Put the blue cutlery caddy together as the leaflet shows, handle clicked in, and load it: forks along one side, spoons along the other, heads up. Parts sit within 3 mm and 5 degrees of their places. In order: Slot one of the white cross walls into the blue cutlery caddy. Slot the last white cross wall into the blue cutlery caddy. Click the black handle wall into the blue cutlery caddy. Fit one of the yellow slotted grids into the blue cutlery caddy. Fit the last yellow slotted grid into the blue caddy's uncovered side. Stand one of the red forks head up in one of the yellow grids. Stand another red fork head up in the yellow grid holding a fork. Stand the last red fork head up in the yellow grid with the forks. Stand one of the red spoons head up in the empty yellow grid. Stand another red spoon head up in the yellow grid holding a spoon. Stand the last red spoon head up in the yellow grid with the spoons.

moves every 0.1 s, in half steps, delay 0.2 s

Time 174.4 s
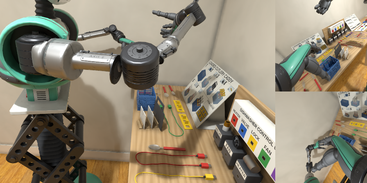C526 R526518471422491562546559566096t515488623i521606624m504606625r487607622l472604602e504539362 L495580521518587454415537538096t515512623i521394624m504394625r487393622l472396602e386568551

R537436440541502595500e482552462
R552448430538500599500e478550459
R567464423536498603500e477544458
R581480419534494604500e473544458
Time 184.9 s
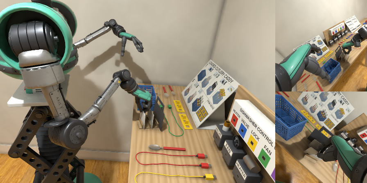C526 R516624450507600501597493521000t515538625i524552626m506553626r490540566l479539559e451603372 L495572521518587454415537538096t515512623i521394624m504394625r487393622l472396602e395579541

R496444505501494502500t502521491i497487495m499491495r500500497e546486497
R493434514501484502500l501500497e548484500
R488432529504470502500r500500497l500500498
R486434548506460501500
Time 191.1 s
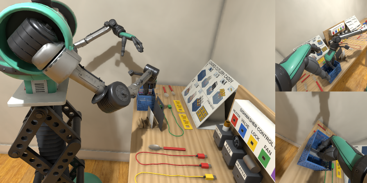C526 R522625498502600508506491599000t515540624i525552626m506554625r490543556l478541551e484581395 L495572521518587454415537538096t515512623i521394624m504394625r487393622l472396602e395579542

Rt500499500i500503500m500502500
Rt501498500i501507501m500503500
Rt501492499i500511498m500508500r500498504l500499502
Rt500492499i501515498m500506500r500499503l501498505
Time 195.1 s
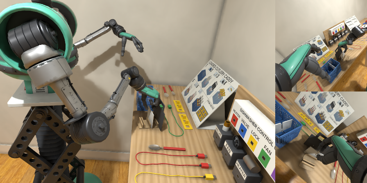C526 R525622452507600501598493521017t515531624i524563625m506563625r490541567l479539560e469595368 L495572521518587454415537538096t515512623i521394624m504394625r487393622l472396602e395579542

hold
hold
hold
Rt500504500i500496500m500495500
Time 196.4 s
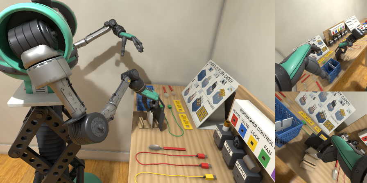C526 R525625452507600501597493521001t516537624i524553626m507553626r490541567l479539560e468595368 L495572521518587454415537538096t515512623i521394624m504394625r487393622l472396602e395579542

R500482500t501516494i497492496m499491495r500500497l500500497e510494501
R500468500t503521491i498490495m499489494l501500497e512494504
R499454503i498491496m499490495r500500497e513492508
R495440508499496503500i498491496r500500497l501501497
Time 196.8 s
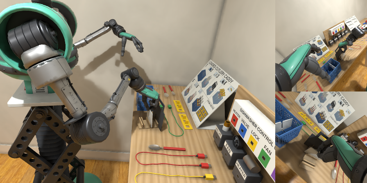C526 R525622452507600501597493521000t515539624i523552625m506552625r490541564l479539558e469595367 L495572521518587454415537538096t515512623i521394624m504394625r487393622l472396602e395579542

R491428520499488506500t502519492m498490495
R485422536501478509500r500500497l500500498
R478424555500468512500r500500497l500500498
R478428572500458512500e544468553
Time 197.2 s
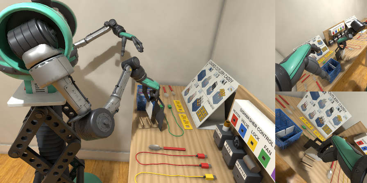C526 R524610455504600501596495526000t515539624i524552625m506552625r490540561l479540555e473593370 L495572521518587454415537538096t515512623i521394624m504394625r487393622l472396602e395579541

R483440587500450512500r500501497l500501498e560448549
R491454599502446511500e567432545
R498470604503444508500e553438552
R504484605505444504500r499501499l500501499
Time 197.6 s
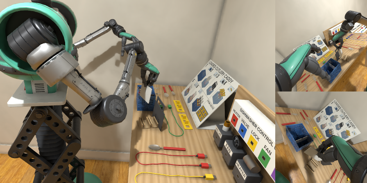C526 R519596470496600501584503554000t515539624i524552625m505552625r490541558l479540552e482586380 L495572521518587454415537538096t515512623i521394624m504394625r487393622l472396602e395579541

R506500604504446499500
R509508602507450496500
R508516593507454493500r500501499l500501499e505468556
R506520582510460489500e510462541
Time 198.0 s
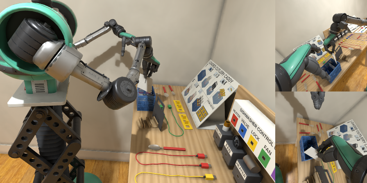C526 R520594492493600500557504582000t515539624i524552625m505552625r490542557l478541551e489575393 L495572521518587454415537538096t515512623i521394624m504394625r487393622l472396602e395579542

R504518564510470486500e512464526
R502512544508480487500e509476513
R501508523507490493500e503490505
hold
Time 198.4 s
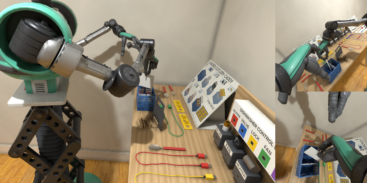C526 R521597507500600504534496594000t515539624i524552625m505552625r490543556l478542551e491568402 L495572521518587454415537538096t515512623i521394624m504394625r487393622l472396602e395579542

R502502499502500499500
hold
hold
hold
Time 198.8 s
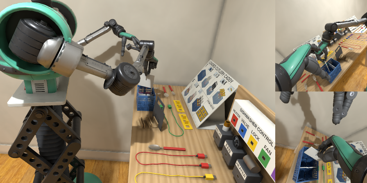C526 R521598509502600506531493595000t515539624i524552625m505552625r490543556l478542550e492566403 L495572521518587454415537538096t515512623i521394624m504394625r487393622l472396602e395579541

R501504504501498497500
R502510506499496496500e506490501
R501518504498494497500e507488500
R501522502499492498500e506490498
R501520502500484500500e508488497
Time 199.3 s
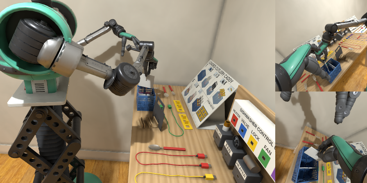C526 R521599510503600506530493595000t515539624i524552625m505552625r490543556l478542550e492566403 L495572521518587454415537538096t515512623i521394624m504394625r487393622l472396602e395579541

R500512500502474499500e512480497
R500506500500466500500e513472501
R498500501500462500500e512466507
R498500501500466500500e509468511
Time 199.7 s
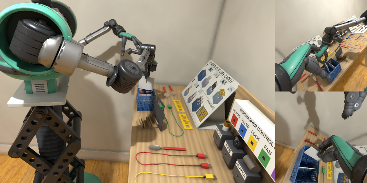C526 R521603510504600506519493598000t515539624i524552625m505552625r490543556l478542550e494563403 L495572521518587454415537538096t515512623i521394624m504394625r487393622l472396602e395579542

R499500498500474500500e505476508
R499500498501486502500
hold
hold
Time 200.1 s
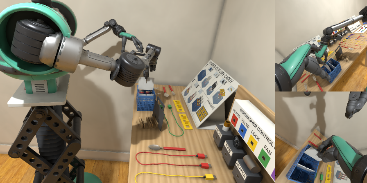C526 R521603511503600507496494600000t515539624i524552625m505552625r490543556l478542550e496557404 L495572521518587454415537538096t515512623i521394624m504394625r487393622l472396602e395579542

R500498500
hold
R502500499e504492499
R501504497e506490494
R502512496e505494497
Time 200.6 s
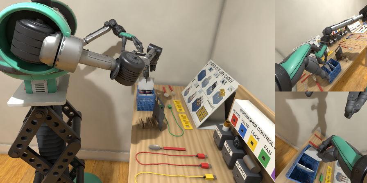C526 R521603510502600507494493600000t515539624i524552625m505552625r490543556l478542550e495557405 L495572521518587454415537538096t515512623i521394624m504394625r487393622l472396602e395579541

R501516497500498500500e502498499
R501516497e501498502
R500514500e500494500
R500508500e500496500
